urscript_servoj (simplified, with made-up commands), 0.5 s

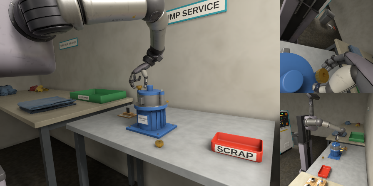R joints 103 30 57 73 147 77 72, 488 -81 201, 0 -1 -100, -67 74 -1, 37, tips 13 14 105, 20 64 106, 5 63 105, -8 34 55. Torso joints 823. Base. Camera -114 -596 292, 75 64 -15, 64 -76 -5
servoj([1.7961, 0.5282, 0.9894, 1.2726, 2.5639, 1.3442, 1.2543])
rq_move(139)
set_thumb([0.013, 0.014, 0.105])
set_index([0.020, 0.064, 0.106])
set_middle([0.005, 0.063, 0.105])
set_ring([-0.008, 0.034, 0.055])
set_torso([0.823])
set_base([0.000, 0.000, 0.0000])

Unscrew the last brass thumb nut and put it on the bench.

servoj([2.1091, 0.7315, 0.6629, 1.7953, 2.4869, 0.4838, 2.2389])
rq_move(137)
set_ring([-0.008, 0.034, 0.056])
